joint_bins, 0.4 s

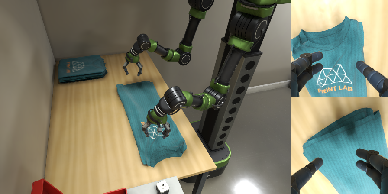R joints -11 7 119 -19 -90 -155, 527 -173 958, 0 0 -100, -94 34 0, 60, tips 0 -39 146, 12 38 147, -12 38 147. L joints 22 13 111 23 -90 150, 544 366 955, 0 0 -100, 97 -25 0, 60, tips 0 39 146, 12 -38 147, -12 -38 147. Torso joints 639. Base. Camera 778 963 1716, -22 -74 -64, -96 28 1

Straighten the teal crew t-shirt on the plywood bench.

129 133 120 129 131 127 42 128 140 128 128 116 128 128 117 128 110 125 132 124 132 135 54 128 119 126 128 135 127 128 135 127 128 128 128 128
